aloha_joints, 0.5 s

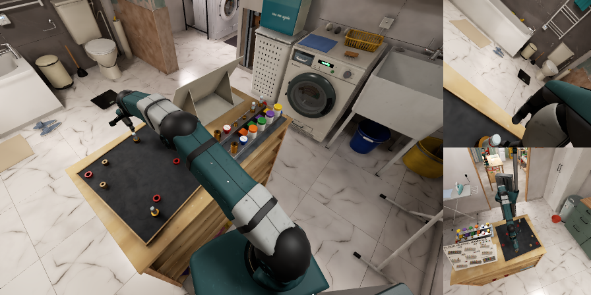R joints -26 65 48 30 0, 754 350 114, 0 0 -100, 90 44 0, 18, tips 15 24 124, 15 70 126, 6 43 74. Torso joints 713. Base. Head -18 52. Camera 12 150 778, 59 -19 -79, -31 -95 0
[-0.448, 1.131, 0.840, 0.526, -0.003, 0.18, 0.015, 0.024, 0.124, 0.015, 0.070, 0.126, 0.006, 0.043, 0.074, 0.713, 0.000, 0.000, 0.000, -0.317, 0.904]

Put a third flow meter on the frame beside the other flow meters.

[-0.448, 1.164, 0.846, 0.484, -0.003, 0.19, 0.016, 0.023, 0.124, 0.016, 0.070, 0.125, 0.006, 0.044, 0.074, 0.713, 0.000, 0.000, 0.000, -0.316, 0.905]
